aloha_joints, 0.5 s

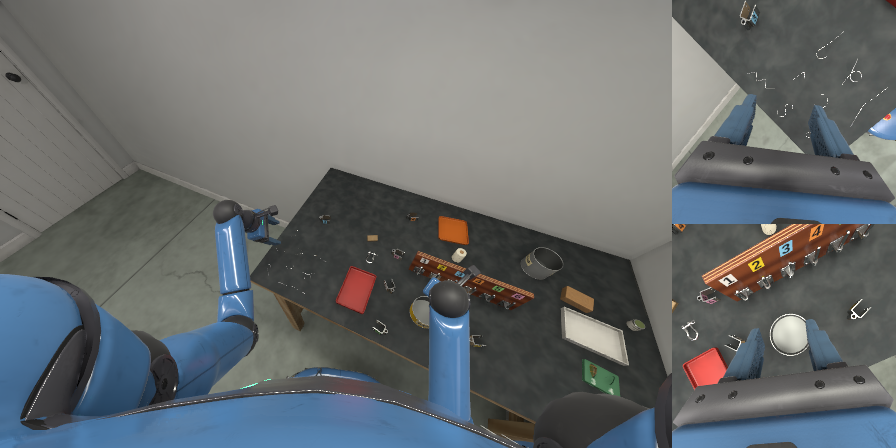R joints -3 -17 138 -19 -96 -148, 392 -271 193, 41 -30 -86, -58 -82 1, 54. L joints 19 14 100 25 -98 90, 565 286 171, 36 -32 -88, -92 -26 -29, 68. Torso joints 800. Base. Camera 104 9 868, 60 7 -80, 12 -99 0
[0.335, 0.241, 1.751, 0.435, -1.711, 1.572, 0.72, -0.054, -0.300, 2.402, -0.329, -1.671, -2.580, 0.57, 0.800, 0.000, 0.000, 0.000]

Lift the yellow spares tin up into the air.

[0.428, 0.244, 1.706, 0.577, -1.564, 2.171, 0.68, -0.098, -0.458, 2.506, -0.511, -1.582, -2.376, 0.46, 0.800, 0.000, 0.000, 0.000]
